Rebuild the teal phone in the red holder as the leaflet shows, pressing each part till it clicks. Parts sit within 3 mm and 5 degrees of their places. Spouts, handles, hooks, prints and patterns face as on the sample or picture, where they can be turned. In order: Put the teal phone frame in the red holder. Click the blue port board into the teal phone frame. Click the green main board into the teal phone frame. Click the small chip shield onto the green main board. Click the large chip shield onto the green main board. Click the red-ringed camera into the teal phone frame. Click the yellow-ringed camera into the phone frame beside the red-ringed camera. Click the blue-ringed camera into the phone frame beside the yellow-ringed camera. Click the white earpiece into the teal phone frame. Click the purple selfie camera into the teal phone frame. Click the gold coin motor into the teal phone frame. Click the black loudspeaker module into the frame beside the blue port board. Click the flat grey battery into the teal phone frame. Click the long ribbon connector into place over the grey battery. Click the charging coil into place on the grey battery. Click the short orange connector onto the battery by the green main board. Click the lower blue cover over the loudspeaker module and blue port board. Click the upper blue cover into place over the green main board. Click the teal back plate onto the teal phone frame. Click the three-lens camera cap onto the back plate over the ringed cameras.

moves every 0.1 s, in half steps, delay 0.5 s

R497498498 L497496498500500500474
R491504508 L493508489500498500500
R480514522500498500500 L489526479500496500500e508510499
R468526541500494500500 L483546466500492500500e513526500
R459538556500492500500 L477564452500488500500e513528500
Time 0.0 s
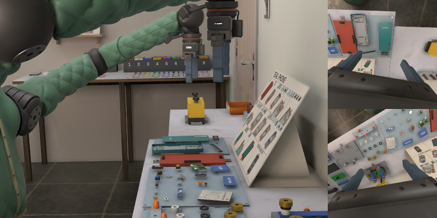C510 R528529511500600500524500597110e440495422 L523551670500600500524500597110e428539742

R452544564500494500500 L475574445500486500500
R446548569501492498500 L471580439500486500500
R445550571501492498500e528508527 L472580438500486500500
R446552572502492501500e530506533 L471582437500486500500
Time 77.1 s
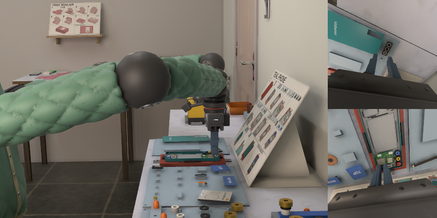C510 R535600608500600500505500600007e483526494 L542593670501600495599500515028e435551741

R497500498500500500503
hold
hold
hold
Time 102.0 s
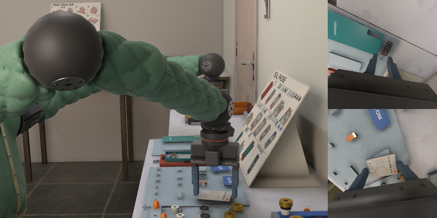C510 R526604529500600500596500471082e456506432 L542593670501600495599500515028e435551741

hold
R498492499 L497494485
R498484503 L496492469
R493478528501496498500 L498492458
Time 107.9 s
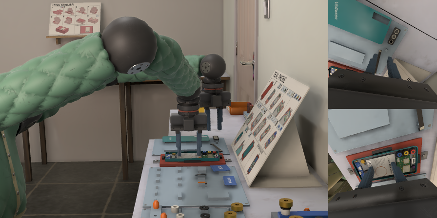C510 R516603615500600500600500495049e477509501 L541593659501600495599500515028e441548738

R503474401482498501500e487476467 L494512452
R506484395482498501500e490484464 L497514465
R505492392479498501500e491488463 L499514479
R506496395479498501500e490490467 L497506490
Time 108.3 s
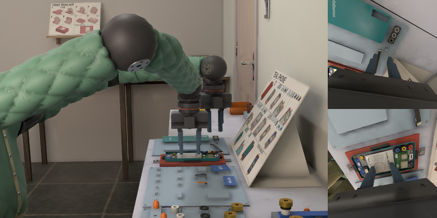C510 R517599610500600497600500495040e476507498 L541595657500600495599500515028e441548737

R507496394479498501500e490490467
R506496395479500501500e490492467 L497496498
R505494390479500501500e490490467
R504494397482498501500e491492470
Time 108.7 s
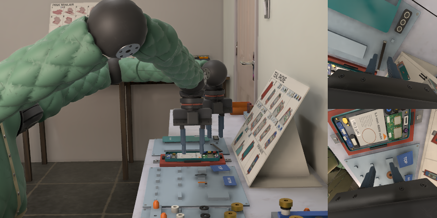C510 R518595589499599484600500497040e471499488 L541598649501600495599500515028e446545735

R504494410483498502500e491496475
R503494431486500502500e495500486
R502494458492500501500
R500494480
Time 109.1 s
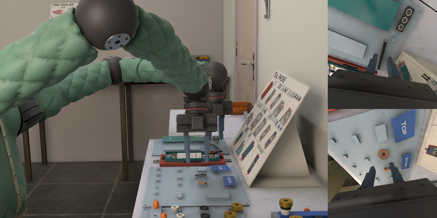C510 R519594565498595469600501498040e468495478 L541599648501600495599500515028e446545735

R498496493498500499500
hold
hold
L498504493500500500487
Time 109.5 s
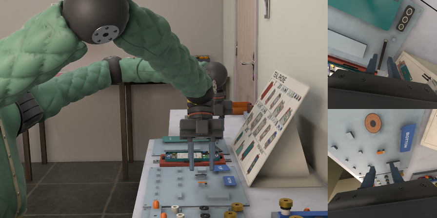C510 R520594548497591459600502498040e464491471 L541599648501600495599500515028e446546735

L499512489
L501516486
L499518484e515490491
L497518490
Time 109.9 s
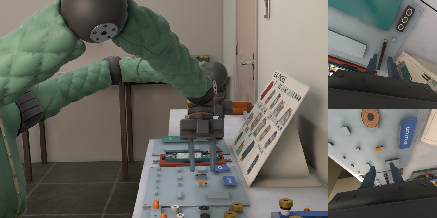C510 R520593546498590457600502498040e463491470 L541599648501600495599500515028e446545735

L498512496
L498506499
L498500499
hold
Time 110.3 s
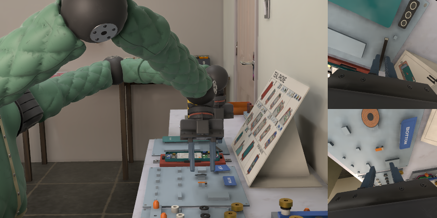C510 R520593546498590458600502498040e463491470 L541602646501600495599500515015e448545734

L498496499500500500493
hold
hold
hold
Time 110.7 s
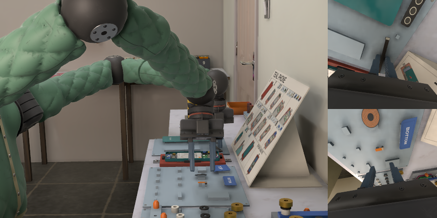C510 R520593547498590458600502498040e463491470 L541606645500600495599500515015e448545733

hold
hold
L497492498
L495488496501498498500
L489482491500488500500
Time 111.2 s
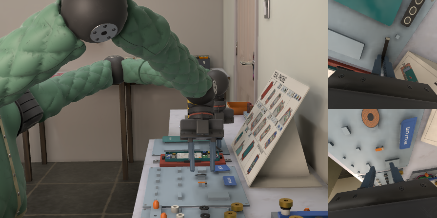C510 R520593547498591458600502498040e463491470 L541606645500600495599500515008e448545733

L482480484500476500500
L477480477502470501500
L475480473502466501500
L474484472500464503500
L472488473500464503500
L472490473502464501500e512490491
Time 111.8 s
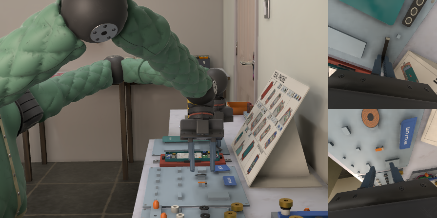C510 R520593547498591458600502498040e463491470 L540604644501600495598500519008e448545734

L474492475502464501500e512488491
L472494473502464501500e512490491
L472496473502464501500e512492491
L472496473500464500500e513494490
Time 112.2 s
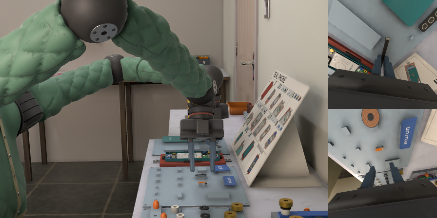C510 R520593546498591458600502498040e463491470 L535600639501600496590501543008e449544733

L475496473500464500500e512492491
L474496475502464501500
L472496473502466501500
L474498472500464500500
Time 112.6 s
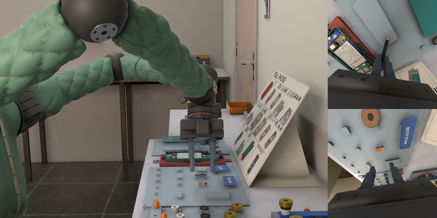C510 R520593547498591458600502498040e463491470 L530599634501600497575501566008e450542732

L475500473500464500500
L472500473502464501500
L472500473502466501500e514484488
L474500475500466500500
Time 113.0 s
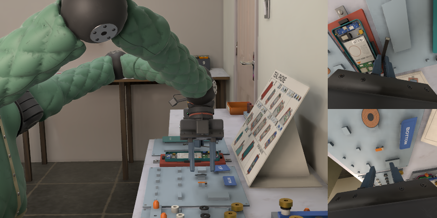C510 R520593547498590458600502498040e463491470 L525599628501600498554501584008e451540731

L477500477500470500500
L482500484500478500500
L489500489500486500500
L495498494500492500500
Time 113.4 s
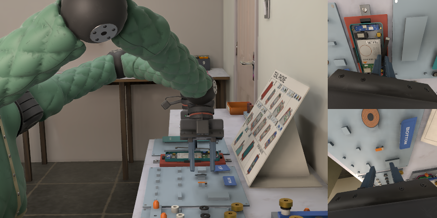C510 R520593547498591458600502498040e463491470 L519600622500600499529500596008e453539730

L497496498
hold
hold
L498500499500502500500
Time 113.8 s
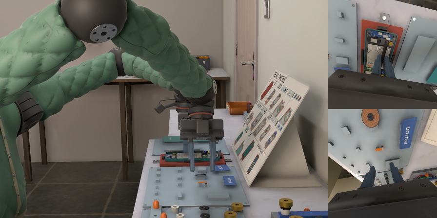C510 R520593546498591458600502498040e463491470 L515601618500600500507500600008e454536728

L498504499
L498506499
L497504500
hold
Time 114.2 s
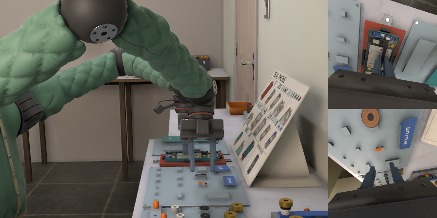C510 R520593547498591458600502498040e463491470 L514601617500600500504500600008e455536728

L497498498500500500516
hold
hold
hold
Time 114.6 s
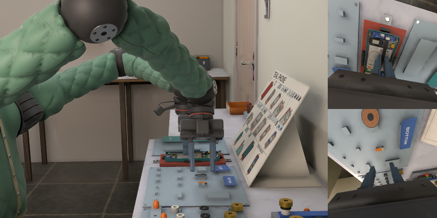C510 R520593547498591458600502498040e463491470 L514602617500600500505500600008e455537728

hold
hold
L498492499
L498490499500500500476
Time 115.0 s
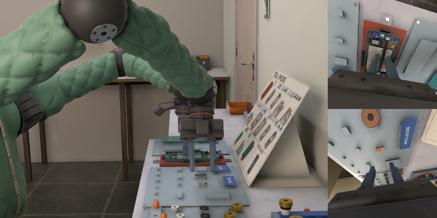C510 R520593547498591458600502498040e463491470 L514603617500600500505500600024e455537728

L497492500
hold
hold
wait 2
L498502499
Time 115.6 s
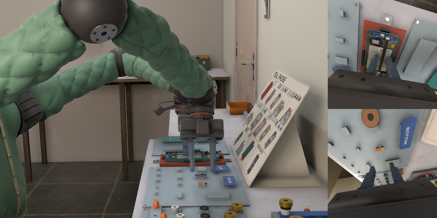C510 R520593547498591458600502498040e463491470 L514602617500600500505500600024e455537728

L498508499
L498514499
L497520498
L498520499
hold
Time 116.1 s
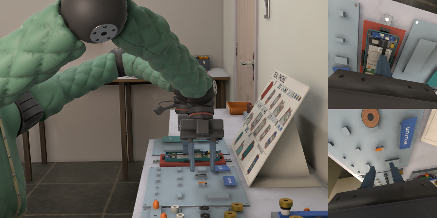C510 R520593547498591458600502498040e463491470 L514602617500600500505500600000e455537728

hold
hold
L497498498
L498480503e498490499
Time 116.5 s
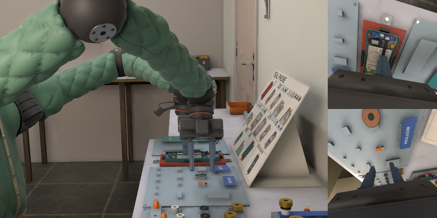C510 R520593547498591458600502498040e463491470 L514602617501600500504500600000e455537728

L499470530
R494494501 L500466561501498498540
R495496519 L502476588501498498540
R498498542 L504484602500498500540
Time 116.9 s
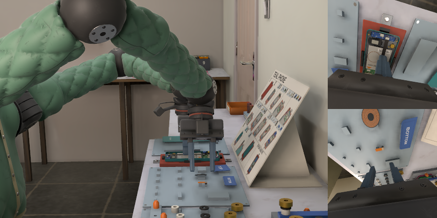C510 R520593547498591458600502498040e463491470 L514603617500600500505500600000e455537728

R501502564 L507492605500498500540
R503504578e527522577 L507496602500498500540
R501510580e526524581 L505498601
R499514573e527530577 L504498602503498500500
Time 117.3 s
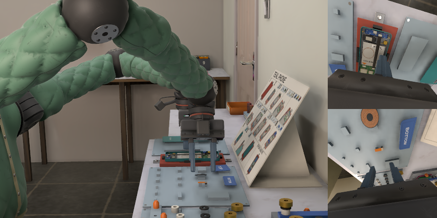C510 R521594547498591458600502498040e463491470 L515598624500600500504500600004e449539732

R499516553 L505500598
R498514532 L505504588
R499506512 L504506564500498500500
R498500503 L502506540
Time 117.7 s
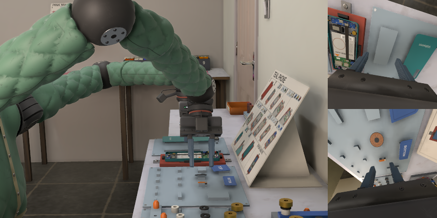C510 R521594560498590457600502498040e467493481 L517597647500600499502501600084e434552741

L499502517
hold
hold
hold
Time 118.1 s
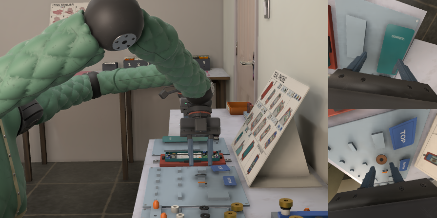C510 R522598572498590457600502498040e470496491 L518598669500600500502500600084e422563746

hold
hold
hold
L498496496
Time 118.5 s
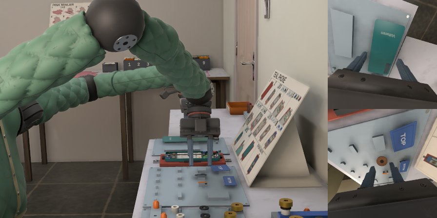C510 R521598573498591458600502498040e470497492 L519599674500600500501500600084e418565747

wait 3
R498504499501504498500
R498512499502508497500
R497516498501510496500
R497516498501512496500
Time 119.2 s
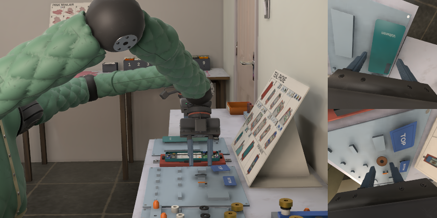C510 R522598573498591458600502498040e470497492 L519599674500600500501500600084e419565747

R496518495
R497520490
hold
R498502496
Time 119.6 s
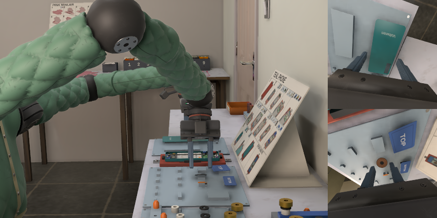C510 R522600573497591458600500494040e471497492 L519599674500600500501500600084e419565747

R498498499501500498491
hold
hold
hold
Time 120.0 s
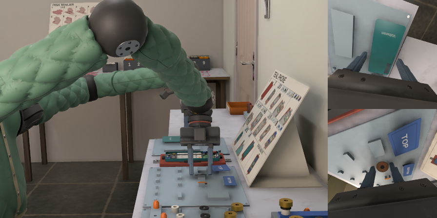C510 R521605572497591459599499490040e472499492 L519599674500600500501500600084e419565747

hold
hold
hold
hold
hold
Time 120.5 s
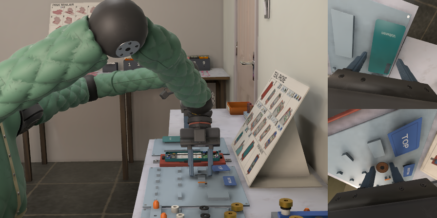C510 R521605572497591459599498490040e472499491 L519599674500600500501500600084e419565747

hold
R498484503
R496472515502500501500
R490468543512498501500e502504520
R483474570523498500500
R479482595531496499500
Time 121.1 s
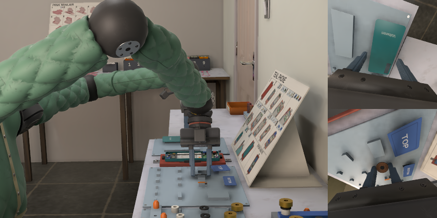C510 R522605572497591459599498490033e472499491 L519599674500600500501500600084e419565747

R476490608535496497500 L498496499
R477498611537496498500
R477502604534496499500e522540524
R481508576527498498500e517534524
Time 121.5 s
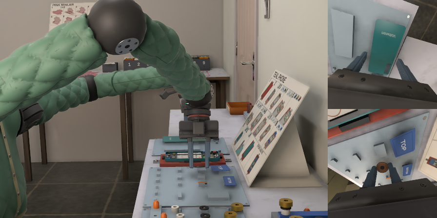C510 R520600579497593465600499491033e471498493 L519599674500600500501500600084e419565747

R487508549517498498500
R493504522510498500500
hold
hold
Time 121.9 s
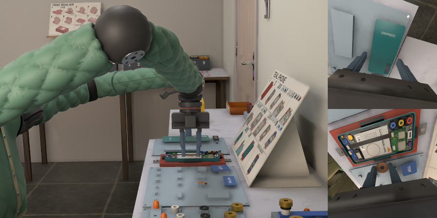C510 R516599602499599489600500494033e474503494 L519599674500600500501500600084e419565747

hold
R498502499
R500506497
R500506497
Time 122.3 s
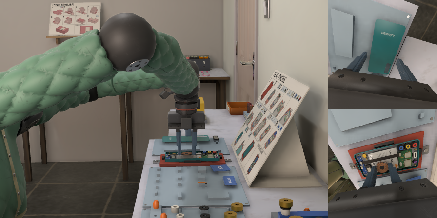C510 R514601611500600500600500495033e476507497 L519599674500600500501500600084e419565747

R497504498
hold
R498498499500500497504
hold
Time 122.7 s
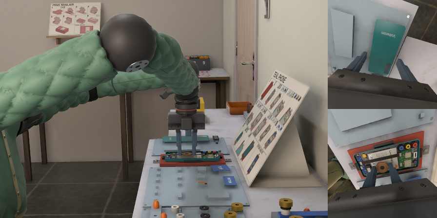C510 R514601611500600500600500495033e476507496 L519599674500600500501500600084e419565747

R498496499500500500500
hold
hold
hold
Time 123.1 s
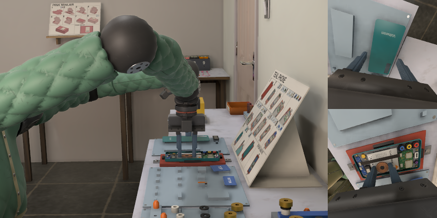C510 R514603611500600500600500495033e476508496 L519599674500600500501500600084e419565747

hold
R496492499
R497490498500500500463
R497492498
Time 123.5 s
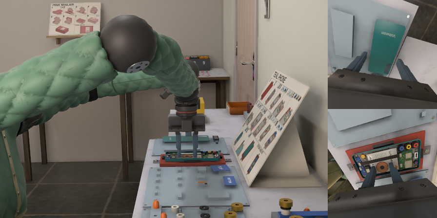C510 R515603611500600500600500495037e476508496 L519599674500600500501500600084e419565747

hold
hold
R498496499
hold
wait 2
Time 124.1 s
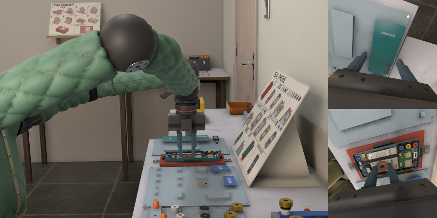C510 R514602611500600500600500495018e476507496 L519599674500600500501500600084e419565747

R498502499
R498508499
R497514498
R497520498
R497522498
hold
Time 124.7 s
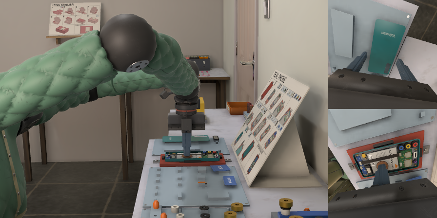C510 R514602611500600500600500495000e476507496 L519599674500600500501500600084e419565747

hold
R498502499
R498486493500500500530
R501474466
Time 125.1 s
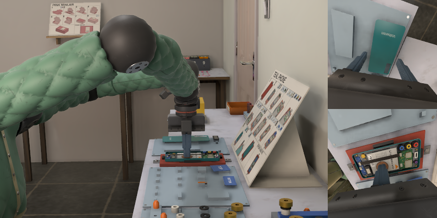C510 R514602611500600500600500495000e476508496 L519599674500600500501500600084e419565747

R503466434
R507472407500498500500e490488429
R510482393
R511490392
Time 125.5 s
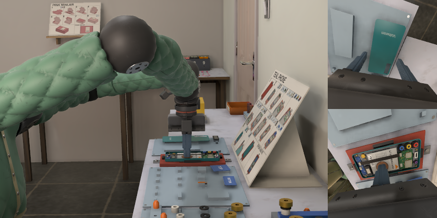C510 R515602611500600500600500495000e476508496 L519599674500600500501500600084e419565747

R511496395
R512498390e484508419
R510498393e481506424
R509498398500498500500e481512427
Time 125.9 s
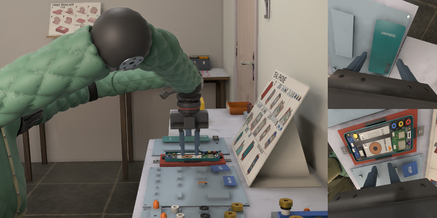C510 R516597595500600500600500496030e474504484 L519599674500600500501500600084e419565747

R509502408e484516436
R507504429
R503504457
R502502478
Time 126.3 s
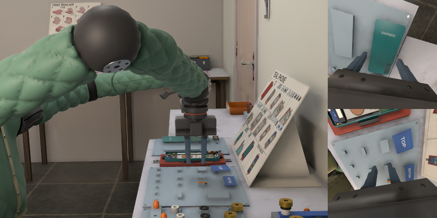C510 R519597572500600500600500496030e469504464 L519599674500600500501500600084e418565747

hold
hold
hold
R496514505
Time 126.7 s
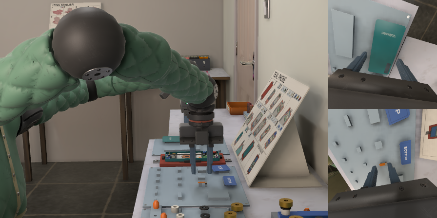C510 R521598554500600500600500497030e463505448 L519599674500600500501500600084e418565747

R497530510
R498528509
R499514502
hold
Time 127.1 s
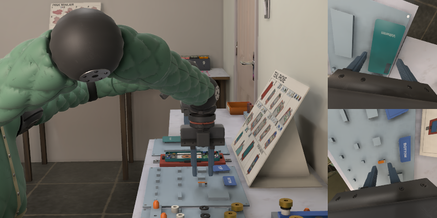C510 R521598552500600500600500497030e463505446 L519599674500600500501500600084e418565747

hold
R498496499500500500491
hold
hold
